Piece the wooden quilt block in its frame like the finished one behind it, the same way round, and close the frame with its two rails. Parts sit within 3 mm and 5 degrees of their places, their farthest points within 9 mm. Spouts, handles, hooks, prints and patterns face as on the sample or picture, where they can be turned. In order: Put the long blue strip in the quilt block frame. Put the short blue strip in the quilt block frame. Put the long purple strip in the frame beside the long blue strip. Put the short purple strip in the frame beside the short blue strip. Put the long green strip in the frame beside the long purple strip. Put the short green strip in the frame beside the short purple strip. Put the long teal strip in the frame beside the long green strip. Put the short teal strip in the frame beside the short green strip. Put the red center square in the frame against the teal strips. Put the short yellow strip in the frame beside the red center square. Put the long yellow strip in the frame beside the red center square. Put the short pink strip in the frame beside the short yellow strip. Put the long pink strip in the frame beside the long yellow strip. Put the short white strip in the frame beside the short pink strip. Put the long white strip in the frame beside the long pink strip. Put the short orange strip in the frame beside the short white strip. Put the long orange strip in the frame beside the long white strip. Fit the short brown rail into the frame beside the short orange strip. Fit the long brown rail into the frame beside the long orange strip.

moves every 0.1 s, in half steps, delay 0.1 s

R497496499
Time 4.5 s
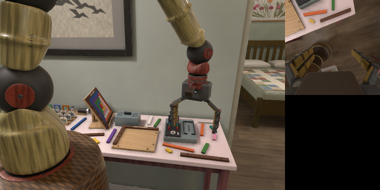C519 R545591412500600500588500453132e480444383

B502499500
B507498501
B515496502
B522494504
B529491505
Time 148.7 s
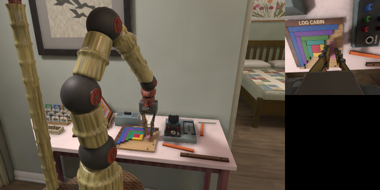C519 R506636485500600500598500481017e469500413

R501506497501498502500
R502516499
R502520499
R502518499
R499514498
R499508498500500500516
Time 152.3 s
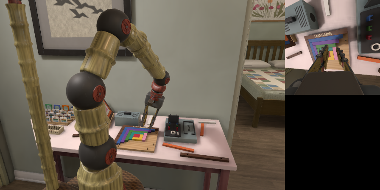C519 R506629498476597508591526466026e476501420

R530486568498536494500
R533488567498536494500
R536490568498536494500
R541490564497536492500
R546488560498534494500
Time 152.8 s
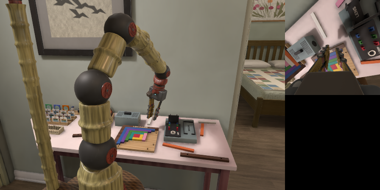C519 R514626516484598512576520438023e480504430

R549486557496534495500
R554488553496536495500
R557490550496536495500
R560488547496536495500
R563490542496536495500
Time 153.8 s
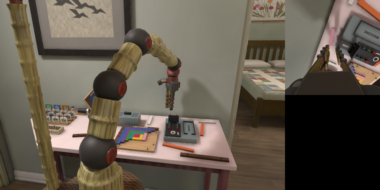C519 R544623543497600508524508403023e494517453

R526530514497522499500
R510522505499512498500
R502508499
hold
hold
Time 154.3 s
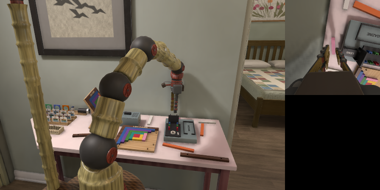C519 R551630547499600505507505400023e499524459

R499498498500500500500
hold
hold
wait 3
R499508496
R496520495500502500500
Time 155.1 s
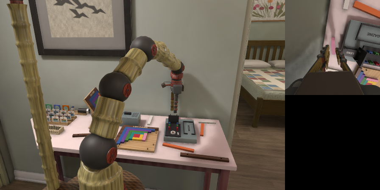C519 R551630547500600505507505400023e499524459

R496536495
R499542498
R499546498
R499542498
R499530498
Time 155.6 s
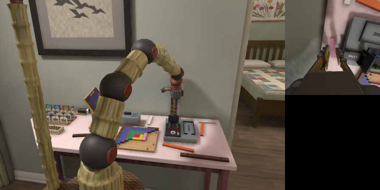C519 R550639546499600505506505400023e500527461

R499518498
hold
hold
hold
R499496498500500500488
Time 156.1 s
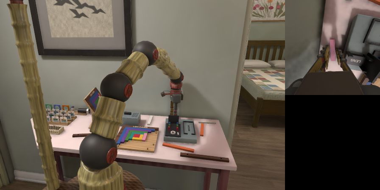C519 R550645546500600505506505400023e500529463

hold
hold
hold
hold
hold
hold
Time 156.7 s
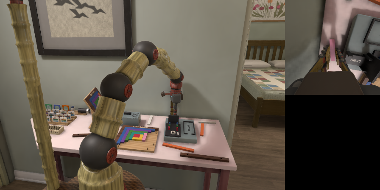C519 R550644547500600505506505400017e500529463

hold
R499490498
R499478498500502500500
R499460496500504500500
R496440493500506500500
R484424484
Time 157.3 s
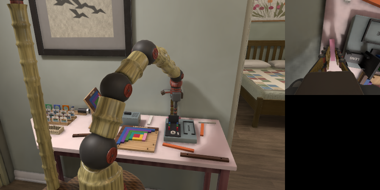C519 R550641546500600505505505400017e500527461

R468416475500504500500
R449422462500506500500
R432438449500506500500
R420462439498506501500
R416482434499506503500
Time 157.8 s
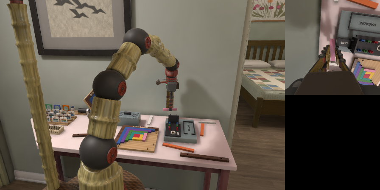C519 R540623539501600506500506400017e491514450

R415494430499506503500
R416496427
R419498424498504501500
R425498418498506501500
R430498414499506503500
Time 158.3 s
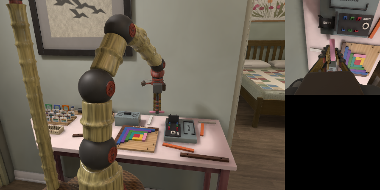C519 R518620521501600506496506400017e477504433

R437496409499506503500
R442498406499506503500
R449498401498506501500
R453500398498506501500
R454504397
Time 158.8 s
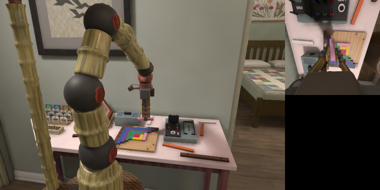C519 R501620498501600506490506401017e466497411

R458516402499504503500
R463534411498506501500
R472550429498506501500
R480556454498506501500
R492550475
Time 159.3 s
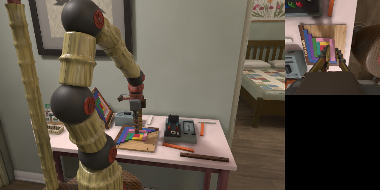C519 R491628475501600505485505401017e459497393

R496536489500506500500
R501518496
hold
hold
hold
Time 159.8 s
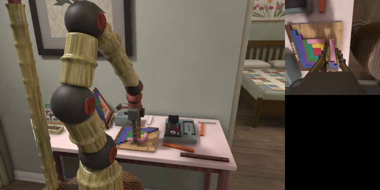C519 R489636472501600505482505402017e460498396

hold
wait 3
R501508497
R501516497
R501520497
R501516497
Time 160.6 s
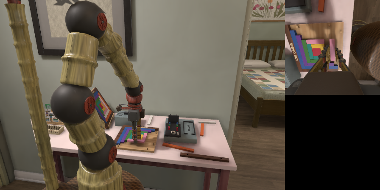C519 R489638472501600505482505402017e460498397

R501512497
R499508498500500500516
hold
hold
hold
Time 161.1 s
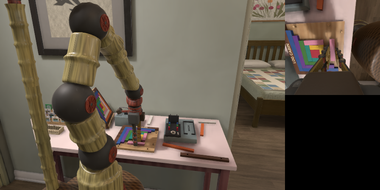C519 R489641472501600505482505402017e461499400

hold
hold
R501498496503500501500
R501494496510500499500
R500490494522502497500
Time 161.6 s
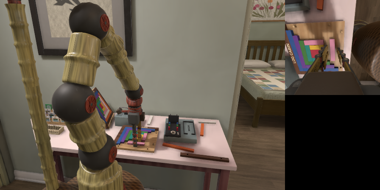C519 R489641472501600505482505402033e461499399

R499488498532502493500
R501490504533500493500
R503492514522500497500
R505496521510500499500
R505498526
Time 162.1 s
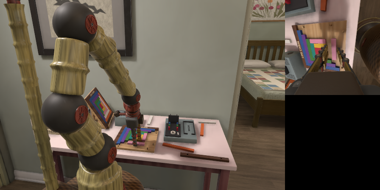C519 R489640473505596527482528406033e456500386

R501498523
R499496517
R499496509
hold
hold
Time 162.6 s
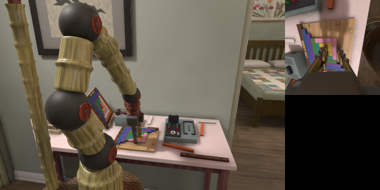C519 R490640478506596528482529406033e458500391

hold
R500490494
R499482492
R504466492498500501500
R516456499496500501497
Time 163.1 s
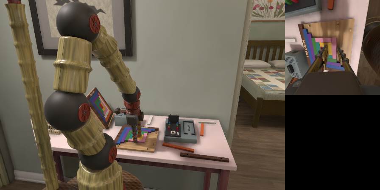C519 R489638478505596528482529406033e457499389

R544454510494498502500
R570462520494498502500
R593472525494500500500
R605480528494500500500
R609486528494500500500
